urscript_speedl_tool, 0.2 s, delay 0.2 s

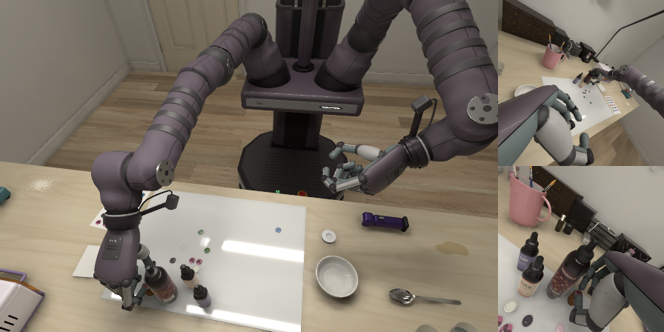R -234 567 192, 6 99 -12, -11 -11 -99, 0, tips 17 30 122, 17 54 122, 7 35 76, -9 33 66, -22 33 60. L 142 421 393, -75 38 54, 47 -27 84, 10, tips 15 -23 121, 16 -61 123, 7 -35 80, -9 -32 70, -22 -32 62. Camera 1338, -3 73 68, 100 4 0

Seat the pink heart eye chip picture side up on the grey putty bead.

speedl(in_tool([0.000, -0.001, 0.008, 0.00, 0.00, 0.00]), a=5) # right
rq_move(255) # right
set_thumb([0.000, 0.000, 0.000]) # right
set_index([0.000, 0.000, 0.000]) # right
set_middle([0.000, 0.000, 0.000]) # right
set_ring([0.000, 0.000, 0.000]) # right
set_little([0.000, 0.000, 0.000]) # right
speedl(in_tool([0.000, 0.000, 0.000, 0.00, 0.00, 0.00]), a=5) # left
rq_move(231) # left
set_thumb([0.000, 0.000, 0.000]) # left
set_index([0.000, 0.000, 0.000]) # left
set_middle([0.000, 0.000, 0.000]) # left
set_ring([0.000, 0.000, 0.000]) # left
set_little([0.000, 0.000, 0.000]) # left
